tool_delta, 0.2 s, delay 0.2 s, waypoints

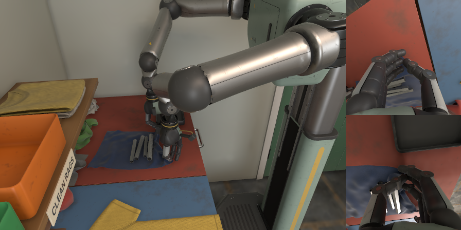R -88 673 942, 5 100 0, 100 -5 4, 0, tips 0 0 141, 23 -2 143, 0 10 148, -23 -3 143. L -25 668 737, -1 100 0, -41 -1 -91, 0, tips 0 7 145, 23 -4 146, 0 -7 148, -23 -4 146. Base. Camera 1511, -1 54 84, 100 3 0

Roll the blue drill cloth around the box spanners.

R501500499501499500500t500497501i500505502m500493497r500505502 L498501498500500497500t500498499i500500500m500503499r500500500 B500500500
